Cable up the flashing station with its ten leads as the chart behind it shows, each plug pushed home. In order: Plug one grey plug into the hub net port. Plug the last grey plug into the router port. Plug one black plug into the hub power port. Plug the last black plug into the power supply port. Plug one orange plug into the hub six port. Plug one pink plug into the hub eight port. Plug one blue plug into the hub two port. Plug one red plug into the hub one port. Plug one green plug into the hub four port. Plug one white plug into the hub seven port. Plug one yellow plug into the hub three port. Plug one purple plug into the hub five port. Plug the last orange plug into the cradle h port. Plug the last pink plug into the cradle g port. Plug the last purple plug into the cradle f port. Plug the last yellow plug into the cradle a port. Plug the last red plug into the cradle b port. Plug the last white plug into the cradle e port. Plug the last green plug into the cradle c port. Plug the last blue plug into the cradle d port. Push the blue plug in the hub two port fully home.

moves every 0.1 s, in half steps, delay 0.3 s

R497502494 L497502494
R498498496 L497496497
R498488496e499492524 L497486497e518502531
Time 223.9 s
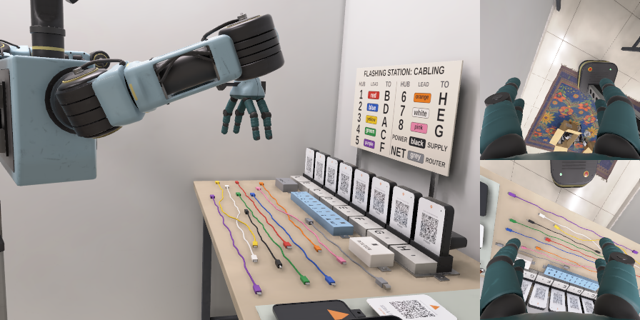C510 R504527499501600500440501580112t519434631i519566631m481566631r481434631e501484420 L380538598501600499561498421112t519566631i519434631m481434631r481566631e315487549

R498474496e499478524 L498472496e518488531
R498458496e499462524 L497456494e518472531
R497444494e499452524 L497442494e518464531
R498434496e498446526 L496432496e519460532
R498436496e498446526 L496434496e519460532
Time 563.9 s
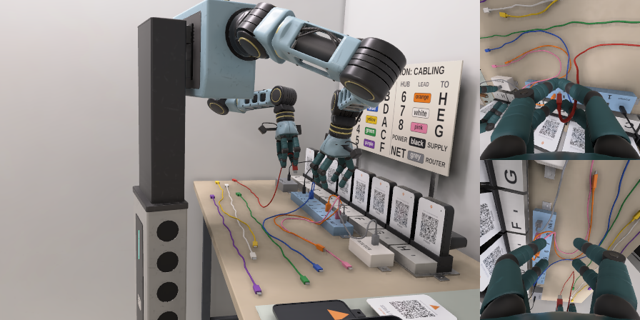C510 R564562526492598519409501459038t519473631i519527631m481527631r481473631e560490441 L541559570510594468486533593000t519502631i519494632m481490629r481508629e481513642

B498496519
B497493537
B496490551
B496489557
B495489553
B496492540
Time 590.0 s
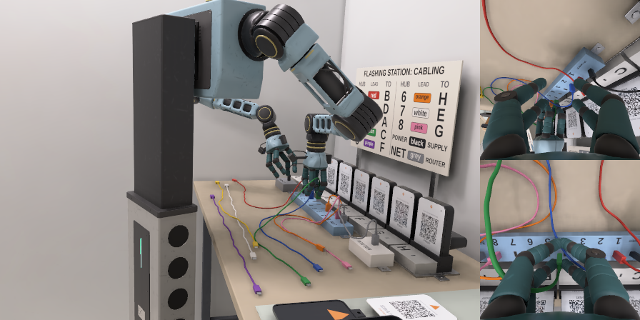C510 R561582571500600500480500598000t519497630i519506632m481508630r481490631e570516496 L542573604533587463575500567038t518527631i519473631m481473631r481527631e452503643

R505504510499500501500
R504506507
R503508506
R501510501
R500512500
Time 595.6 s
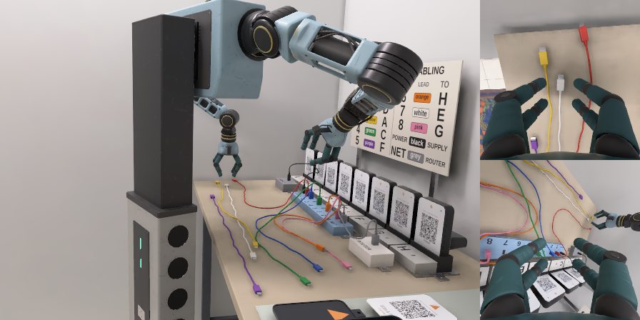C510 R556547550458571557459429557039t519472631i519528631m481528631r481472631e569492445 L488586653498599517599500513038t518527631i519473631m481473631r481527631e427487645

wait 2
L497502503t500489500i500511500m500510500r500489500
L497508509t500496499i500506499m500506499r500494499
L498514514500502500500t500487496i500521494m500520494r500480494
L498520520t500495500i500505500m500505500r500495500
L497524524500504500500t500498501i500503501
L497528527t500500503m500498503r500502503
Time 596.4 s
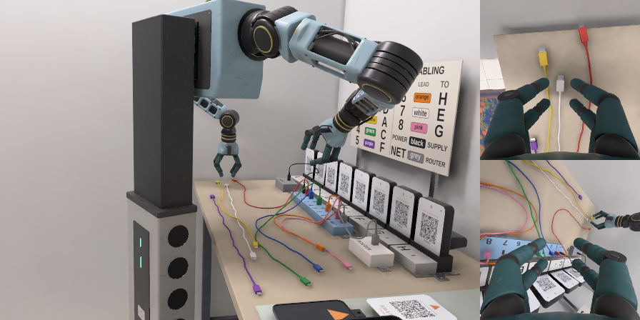C510 R556547550458570557459429557039t519472631i519528631m481528631r481472631e569491445 L488586654498598517599500513026t518521631i519478631m481478631r481522631e427487645

L498526523501504499500t500493498i500512496m500511496r500489496
L498526517t500499500i500501500m500500501r500499500
L497522509i500498501r500502501
L497522503t500503501
L499516501m500497501r500503501
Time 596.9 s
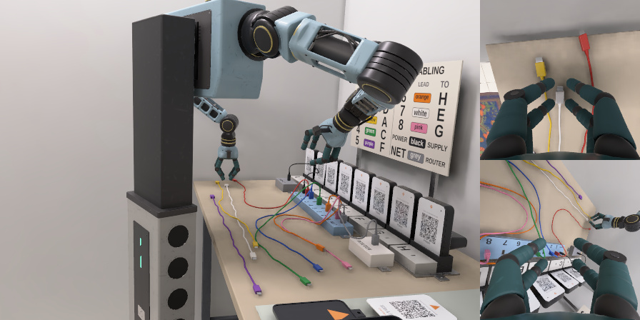C510 R556547550458570557459429557039t519472631i519528631m481528631r481472631e569491445 L488591659498599517599500511013t518515631i519486630m481486630r481514630e429489645

L499512499
hold
hold
hold
hold
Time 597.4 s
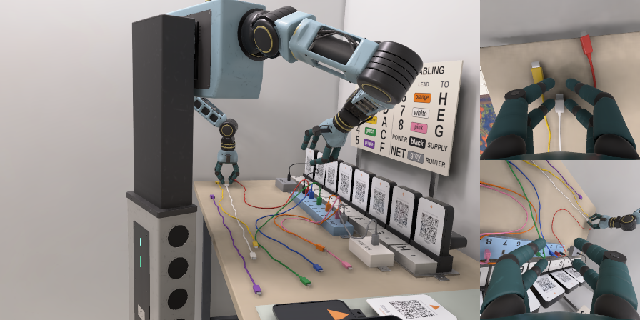C510 R556547550458570557459429557039t519472631i519528631m481528631r481472631e569491445 L488595660498598517599500511014t518516631i519485631m481484631r481515631e431491645

Lm500516494r500484494
hold
Lm500515493r500485493
Lm500515492r500485492
hold
hold
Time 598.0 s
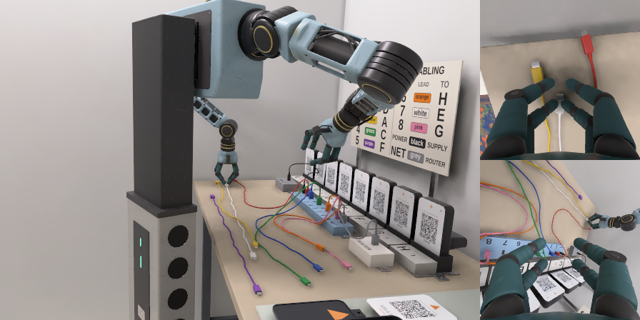C510 R556547550458570557459429557039t519472631i519528631m481528631r481472631e569491445 L488596660498598517599500510015t518516631i519485631m481492629r481508628e431491645

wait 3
Rt500498500i500502500m500502500r500498500 L500494500
L500488497
Rt500498500r500498500 L501474496
L504462490499498499500
L515450473494496497500
L525442455491494497500
L536436438487492496500
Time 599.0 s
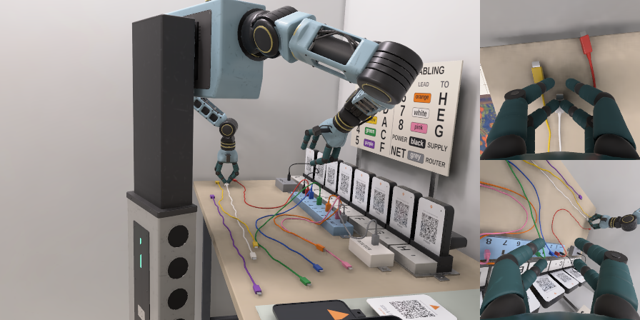C510 R556548550458570557459429557042t519471631i519529631m481529631r481471631e569491445 L488594660498598517599500511015t518516631i519485631m481492629r481508628e430490645

L544432426486490495500
L550436415481490494500
L555442409480488492500
L558454400476484491500e526504508
L562466393471480490500
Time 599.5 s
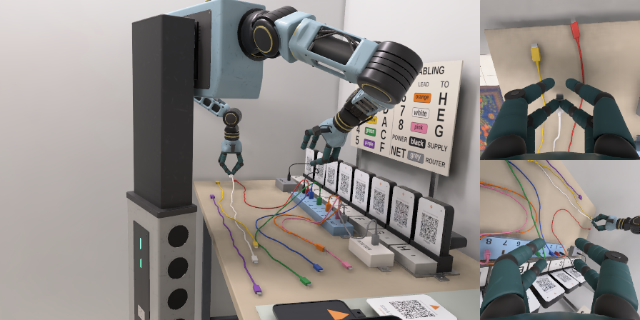C510 R556548550458570557459429557043t519470631i519529631m481529631r481470631e569491445 L493583651500599512599498515015t518516631i519485631m481492629r481508628e428487645

L566472389467478488500
L567476387466478487500
L567478387464478486500
L566480386464478486500
L567480385464478486500
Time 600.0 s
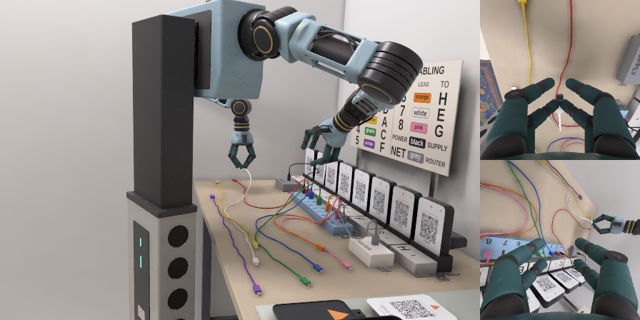C510 R556548550458570557459429557043t519470631i519529631m481530631r481470631e569492445 L505574631506600496596495526015t518516631i519485631m481492629r481508628e433488647

R496500502 L567480385466478487500
R486500509 L567480385466478487500
R472502524 L567480385466478487500
R453506541 L567480385467478486500
R441508554 L563480389467478486500
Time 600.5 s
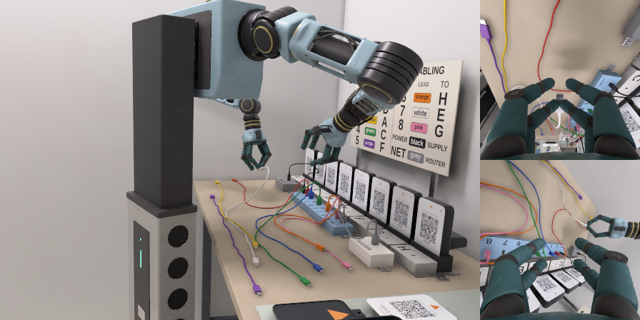C510 R556548550458570557459429557043t519470631i519529631m481530631r481470631e569492445 L519570608517595474591495542015t518516631i519485631m481492629r481508628e440494646

R447514557 L552484406471482487500
R462516549 L540486428477486489500
R477518536 L524492457
R489514523
R495508511500502497500
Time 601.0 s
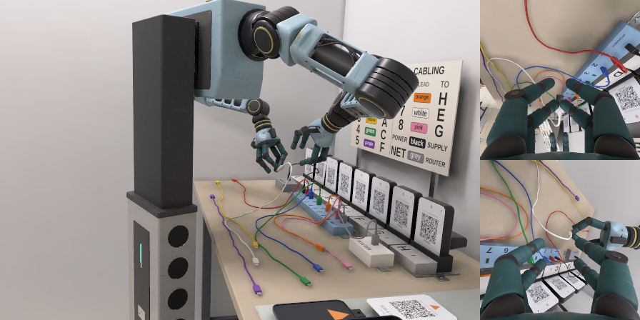C510 R548549558457570557459429557043t519470631i519529631m481530631r481470631e570500451 L532566585530585457583499555015t518516631i519485631m481492629r481508628e449503643

R497504506 L500500497499498499500
L499500499
R497500500500500500500
hold
hold
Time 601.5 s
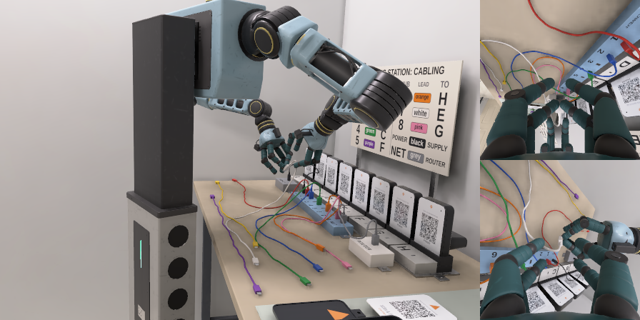C510 R545552563458571557459429557043t519470631i519529631m481530631r481470631e570505456 L535564580533582453581500558015t518516631i519485631m481492629r481508628e451505641

hold
R494504503t500505500i500496500m500496500r500505500
R489512509
R482524519t500505500i500496500m500496500r500505500
R477532525503500500500t500506500i500496500m500496500r500505500
R474534525t500506500i500496500m500496500r500505500
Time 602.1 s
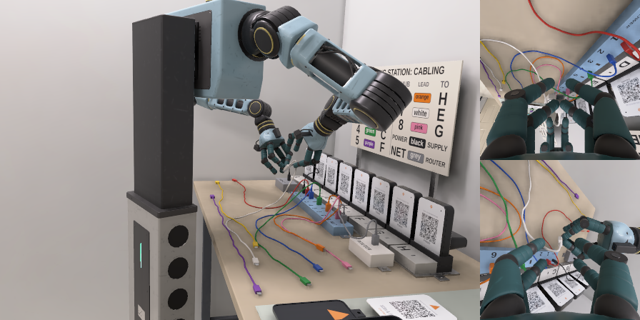C510 R545552564458571557459429557040t519472631i519528631m481528631r481472631e570505456 L535565580534582453581500559015t518516631i519485631m481492629r481508628e450505641

R472532521t500506500i500496500m500496500r500505500
R472524512t500506500i500496500m500496500r500505500
R473516505t500506500i500496500m500496500r500505500
R479510499t500506500i500496500m500496500r500505500
R484508496t500506500i500496500m500496500r500505500
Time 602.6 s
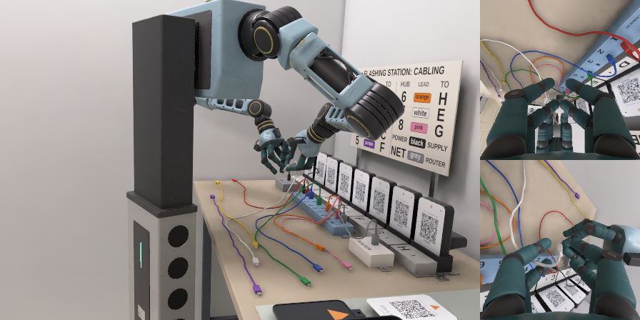C510 R541558568458570558459429557026t519481631i519522631m481523631r481479631e569510460 L535565580534582453581500559015t518516631i519485631m481492629r481508628e450505641

R489504498t500506500i500496500m500496500r500505500
Rt500506500i500496500m500496500r500505500
Rt500506500i500499501m500501501r500505500
Rt500505500i500502501r500505500
Rt500503498i500497499m500497499r500504498
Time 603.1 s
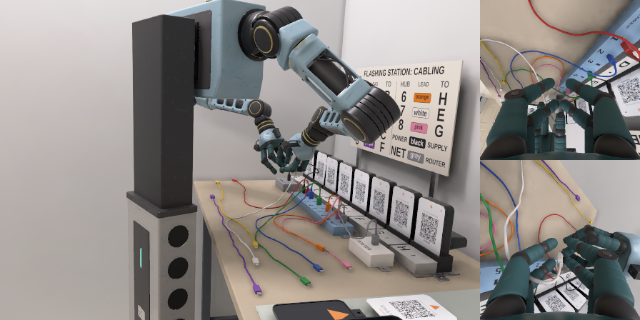C510 R537561569458570558459429557011t519490631i519517631m481517631r481486631e567512461 L535565580534582453581500559015t518516631i519485631m481492629r481508628e450505641

Rt500510495i500483493m500482493r500517492
Rt500518488i500469483m500468483r500530481
Rt500522484i500464474m500463474r500536472
Rt500522485i500466476m500464475r500537472
Rt500521486i500466476
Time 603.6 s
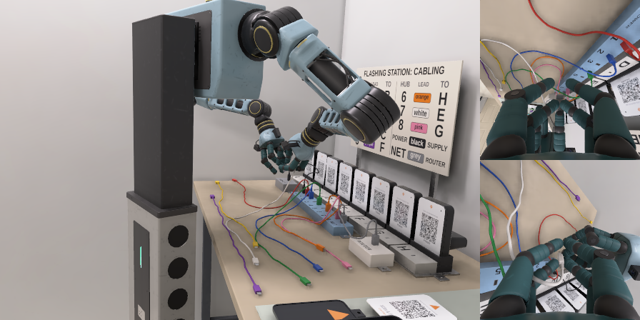C510 R537561569458570558459429557000t519498629i519510629m481512630r481492630e567512461 L535564580534582453581500559015t518516631i519485631m481492629r481508628e450505641

Rm500465475
Rt500518488i500470479m500467478r500533476
Rt500512492i500477486m500474485r500527483
Rt500506496i500486492m500482491r500519490
Rt500500499i500496498m500492497r500510496
Rt500495502i500504501m500499500r500502500
Rr500503499
Rt500507496i500488494m500483492r500518491
Rt500518488i500473483m500469481r500532479 Lm500508496r500492496
Rt500523484i500467476m500463473r500538471 Lm500501500r500501500
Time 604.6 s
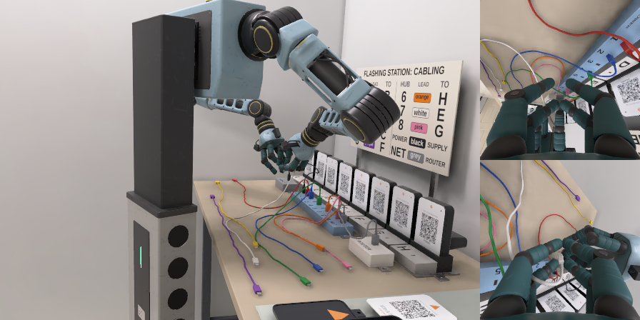C510 R537561569458570558459429557000t519496629i519511629m481512630r481491631e567512461 L535565580534582453581500559015t518516631i519485631m481492629r481508628e450505641

Rt500521486m500464474 Lt500502500i500498500m500498500r500502500
Ri500469478 Lt500505500i500495500m500495500r500505500
Lt500511500i500489500m500485501r500515501
Rt500515491i500476485m500470481r500530479 Li500489500m500479502r500520502
Rt500510495i500484491m500478488r500523486 Li500492500m500481502r500515502
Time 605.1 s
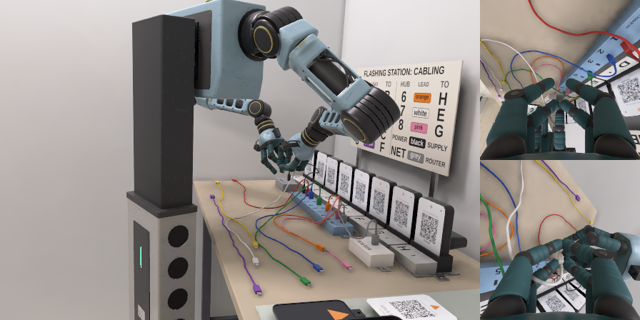C510 R537561569458570558459429557000t519499627i519508627m481511630r481492630e567512461 L535564580534582453581500559016t518517631i519484631m481492629r481508628e450505641

Rt500503499i500493497m500487494r500514493 Lt500503500m500491501
Rt500497501i500503501m500496498r500505497 Lm500498501r500503501
Rt500496502i500506502m500499500r500503499
Rt500496501m500498499
Rt500503499i500496499m500491497r500510496
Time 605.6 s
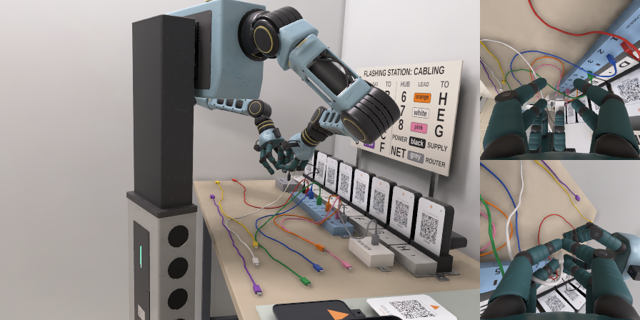C510 R537561569458570558459429557000t519497628i519509628m481512630r481492630e567512461 L535565580534582453581500559038t518527631i519473631m481472631r481527630e450505641

Rt500515492i500478488m500475487r500525485
Rt500523484i500466476m500464474r500537472
Rt500519487i500472480m500466476r500534474 L496496502
Rt500512493i500480488m500474485r500527483 L493494504
Rt500505497i500489494m500483491r500519489 L488488513
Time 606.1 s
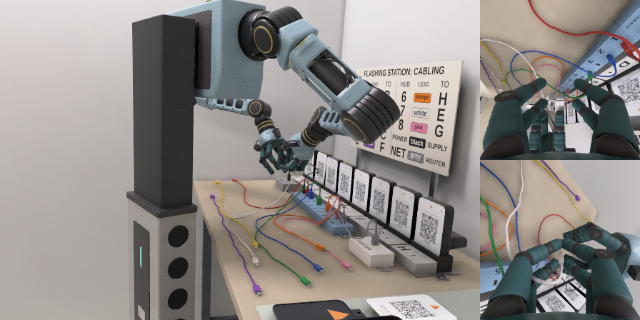C510 R537561569458570558459429557000t519498628i519509628m481511630r481492630e567512461 L535565580534582453581500559039t518527631i519472631m481472631r481528631e450505641

Rt500499500i500499499m500492496r500510495 L482482522
R501500496497502497500t500494502i500507502m500499500r500502499 L481480526
R507500490493504496500t500495502 L484482523501500501500
R516500480483508492500i500505502r500503499 L499496513503498503500
R526500469474514490500t500509496i500487494m500482492r500518491 L525518496504494504500
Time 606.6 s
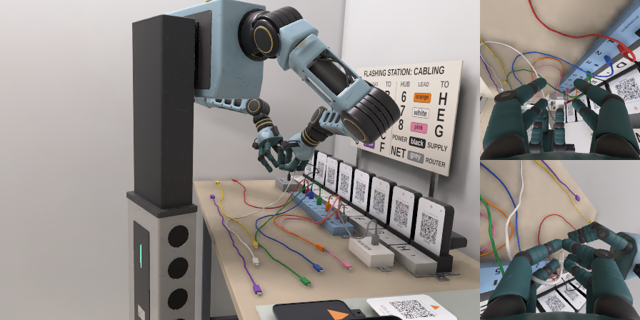C510 R537561569458570558459429557000t519497628i519509628m481512630r481492630e567512461 L534563582534582454581500559039t518527631i519472631m481472631r481528631e449504642

R534502461467518486500t500520488i500471482m500468480r500531479 L550540479507490507500
R538502456464520483500t500524484i500466475m500463473r500537471 L568556465510486507500
R540502455460522482500t500520487i500470479r500536472 L568556462510486507500
R540502455460522482500t500520487m500464474 L558548467509488505500
R540502455460522482500 L539532479507492504500
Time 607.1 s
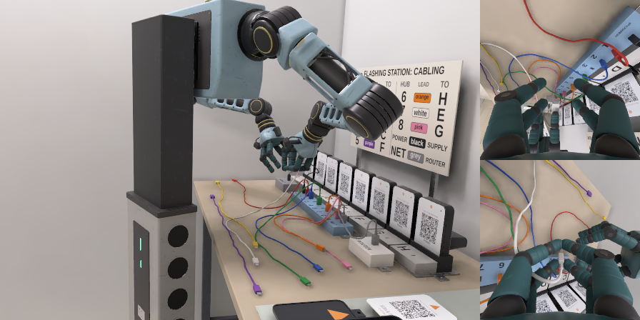C510 R542561564467580550459440569000t519498627i519508627m481511630r481492630e568511460 L537565583533584456579501562039t518527631i519472631m481473631r481527631e450504642

R538502456460522482500t500520487i500470479 L519516488
R538500456460522482500i500469479 L507506496
R538502456458522480500t500521487
R540504458460522482500 L499500499
R540510458460522482500i500468478
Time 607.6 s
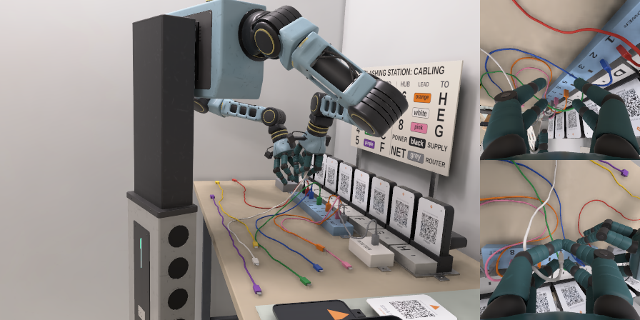C510 R550562554484594530466466588000t519499627i519508627m481511630r481493630e571509462 L547573578533587463575501566039t518527631i519472631m481473631r481527631e463512636

R538526465466518484500i500468478
R533552473473514488500t500521486e504508523
R531574485483508492500
R527584492
R524576498
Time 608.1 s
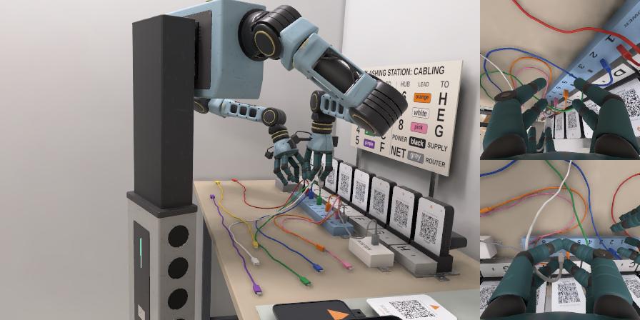C510 R559565546498600506477494597000t519499628i519508628m481511630r481493630e573509467 L547573578533587463575500566039t518527631i519472631m481473631r481527631e463512636

R520558502
R516538504
R510522504
R507512501
hold
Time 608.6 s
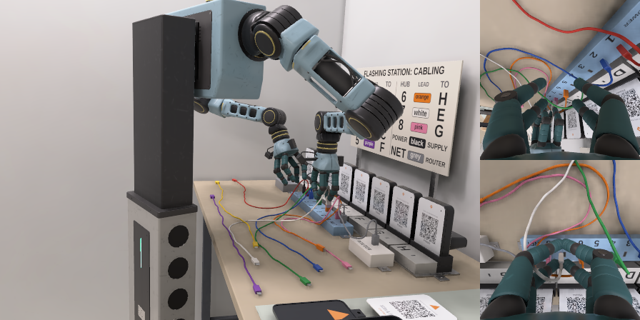C510 R564579544500600500479500598000t519499628i519508628m481511630r481493630e572512469 L547573578533587463575500566039t518527631i519472631m481473631r481527631e463512636

hold
R500500500
hold
hold
hold
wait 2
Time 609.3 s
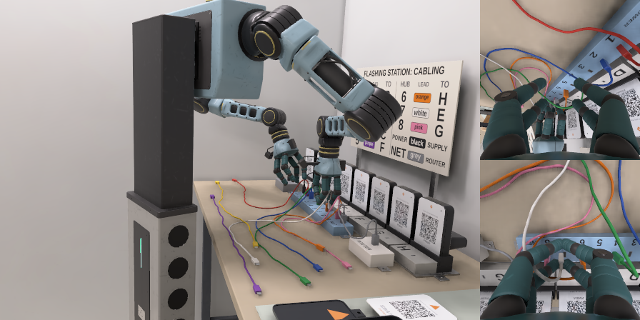C510 R566582545500600500479500598000t519499628i519508628m481511630r481493630e571512470 L547573578533587463575500566039t518527631i519472631m481473631r481527631e463512636

R499500501
R500500503
R503502506499500501500
R507502507499500504500
R509502508
R510502510499500504500
R509504508499500504500
R507506507499500504500
R503508506499500504500
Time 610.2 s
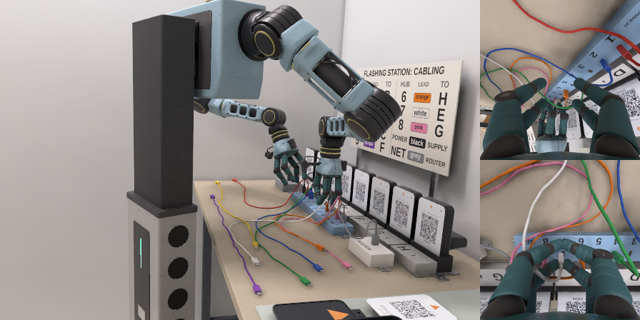C510 R567582546498600499479500598000t519499628i519508628m481511630r481493630e571512471 L547573578533587463575500566039t518527631i519472631m481473631r481527631e463512636

R502510504
R499512501
R499514499
R499516499
R499514499
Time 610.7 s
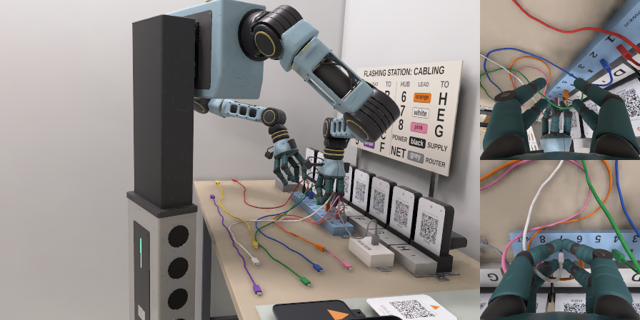C510 R569584548495600498479501598000t519499628i519508628m481511630r481493630e572513474 L547573578533587463575500566039t518527631i519472631m481473631r481527631e463512636

R499514499
R499516499
R499520499
R499522499
R499522499
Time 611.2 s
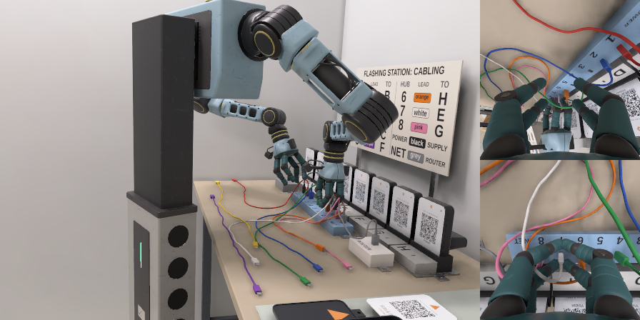C510 R569586548495600498479501598000t519499628i519508628m481511630r481493630e571514474 L547573578533587463575500566039t518527631i519472631m481473631r481527631e463512636

Rm500465475
R499514499
hold
hold
R497506500t500519488i500470480m500468478r500533476 L496482504e498486511
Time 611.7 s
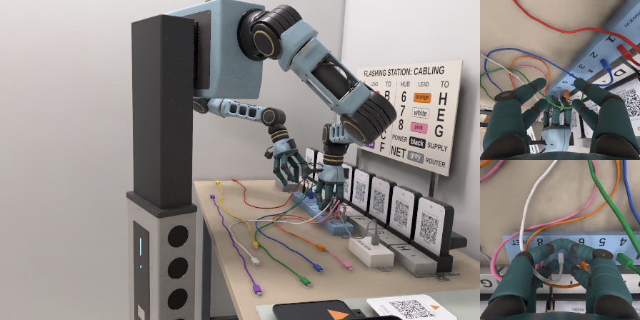C510 R569588548496600499479500598000t519499628i519508628m481511629r481493630e571514474 L547573578533587463575500566039t518527631i519472631m481473631r481527631e463512636

R497500500t500506496i500483492m500480490r500519489 L489464512
Rt500491502i500501501m500498499r500500499 L475444529504502501500
R497500500t500486503i500507503m500505501r500492501 L459440547509504505500
R499500499m500506502r500492501 L440456570516508509500
Rr500493501 L425482586523512513500
Rm500505502r500494501 L418504599529516516500
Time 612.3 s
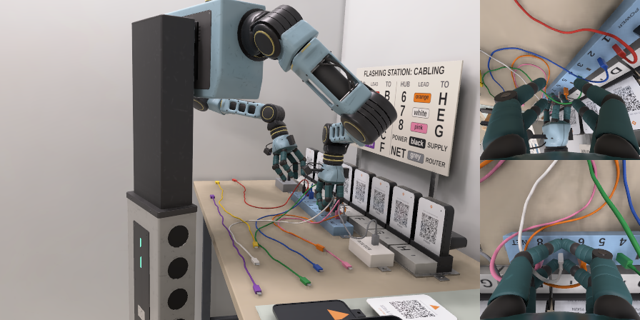C510 R569588548496600499479500598000t519496628i519508628m481511629r481491630e571514474 L545569580533587463575500566039t518527631i519472631m481473631r481527631e462509638

L413516605532518519500
L412520606533518520500
Rr500497501 L410520608533518520500
R499494499 L410520608535518519500
R499488499r500498501 L410520608535518519500
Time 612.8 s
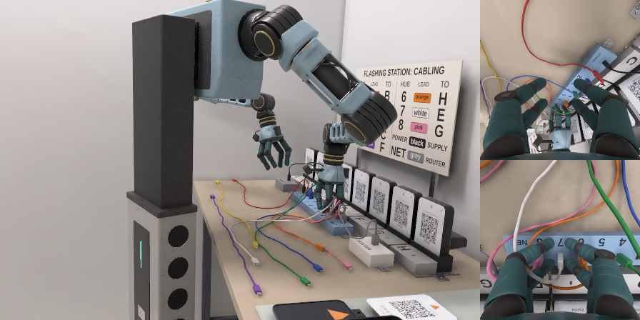C510 R569588548495600499479500598014t519485631i519515631m481516631r481484631e571514474 L532565597524594475580496560039t518527631i519472631m481473631r481527631e451500645

R499470499 L410522608535518519500
R496452499r500500501 L410522608535518519500
R491430497m500501500r500501500 L410522608533518520500
R486412495m500499500r500502499 L410520608533518520500
R480396495501500501500r500502499 L410514608535518519500
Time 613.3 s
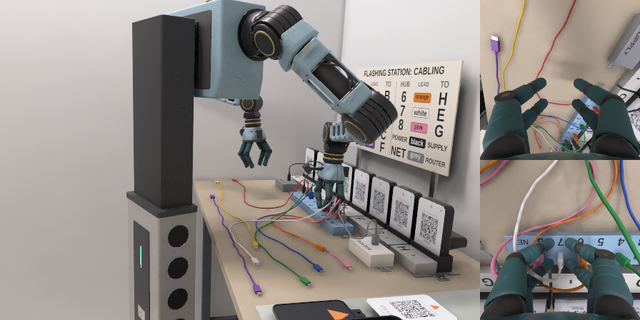C510 R569586548495600498479501598014t519485631i519515631m481517632r481482632e571514474 L514569619510599496587493549039t518527631i519472631m481473631r481527631e440492647

R476388494504498501500r500502499 L407508608535518519500
R474402495511494505500m500499499 L407504608535516519500
R474422495519488509500 L409504606533516517500
R479444499529484513500 L416516599530516517500
R482460499537480516500 L424532587527514515500
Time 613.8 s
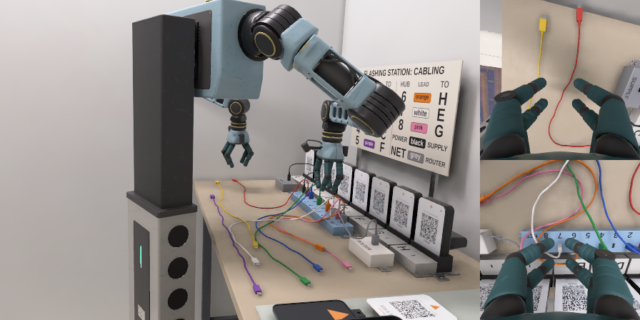C510 R566569547495600500479499598014t519485631i519515631m481517632r481484631e574509471 L496573642499598518593495536039t518527631i519472631m481473631r481527631e429486646

R483470501542480517500 L443546564522510512500
R484474502542478517500 L460554542514508508500
R484476502542478517500 L479550519509504505500
R484476502543478518500 L490540507
R484476502543480518500 L497524500
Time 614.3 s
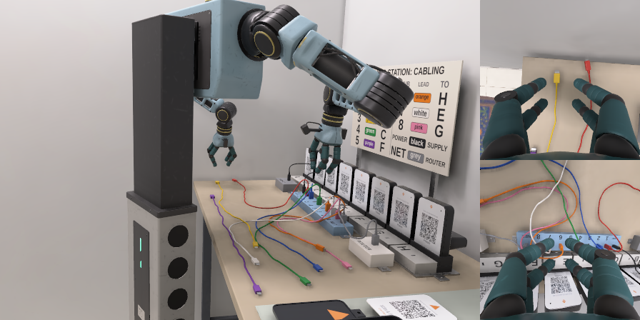C510 R561557548487597518470479593014t519484631i519515631m481516631r481484631e574504461 L480577662491592537597499526039t518527631i519472631m481473631r481527631e423482644

R484476502543480518500 L499514499
R484476502543478518500 L500506497501500499500
R484478502542480517500
R487482502536482514500
R490486502529488510500
